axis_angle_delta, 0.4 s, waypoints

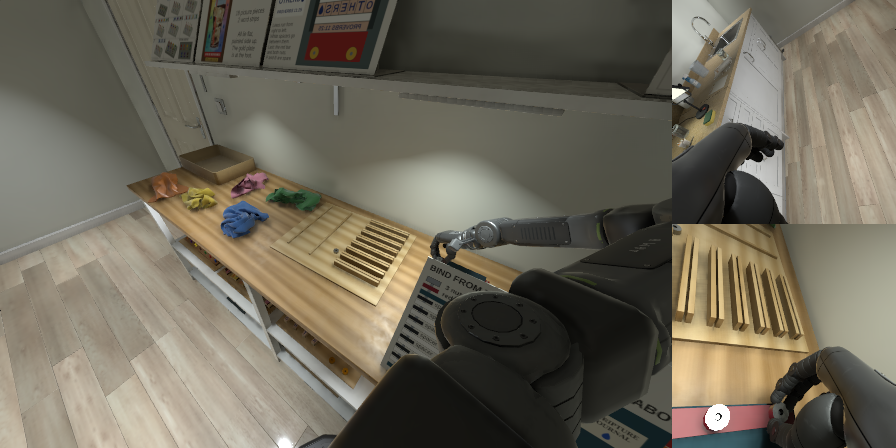R 188 -663 66, 0 0 -100, 92 -38 0, 13, tips 15 33 124, 24 60 125, 6 61 125, -10 40 59, -21 40 53. L 276 380 344, 0 0 -100, -87 -50 0, 96, tips 15 12 123, 21 -106 124, 4 -106 125, -13 -107 122, -28 -104 102. Base. Head -43 39. Camera 52 -60 622, 57 -53 -62, -68 -73 0

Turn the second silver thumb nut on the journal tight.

right position: 0.0 0.0 0.1; rotation: 0.00 -0.04 -1.00 4.1; gripper: 1.5; thumb: 0.0 -0.1 0.0; index: 0.0 0.2 0.0; middle: 0.0 0.1 0.0; ring: 0.0 0.0 0.1; little: 0.0 0.0 0.1
left position: -0.1 0.0 0.0; rotation: -0.17 0.06 -0.98 0.4
base: 0.0 0.0 0.0
head: 0.1 0.0
